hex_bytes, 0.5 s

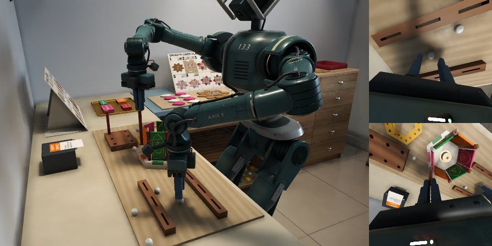R -165 301 1008, 0 100 1, 90 1 -43, 4. L -20 461 717, 1 100 0, 10 0 99, 38. Base. Camera 1294, 0 34 94, 100 1 0

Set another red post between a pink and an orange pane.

80A82C932800800800FEF800800800800800800A75800800800
